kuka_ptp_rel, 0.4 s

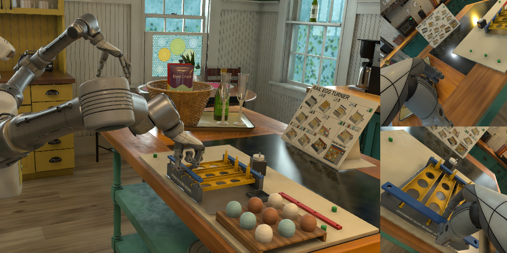R joints 110 83 -110 131 67 -56 81, 595 -267 86, -5 3 -100, 100 0 -5, 1, tips 18 41 122, 19 67 122, 7 49 68, -11 47 60. L joints 69 88 -22 117 100 -90 31, 543 360 296, 0 0 -100, -94 34 0, 104, tips 9 10 133, 25 -112 135, 6 -113 135, -11 -113 131. Torso joints 569. Base. Camera 55 -1334 561, 44 86 -27, 89 -44 4

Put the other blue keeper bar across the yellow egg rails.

R: PTP_REL {A1 -1.43, A2 -0.17, A3 -0.16, A4 0.00, A5 -1.42, A6 0.82, A7 0.78}
R: GRIP(0.0)
R: SET_thumb({thumb_x 0.0, thumb_y 0.1, thumb_z 1.0})
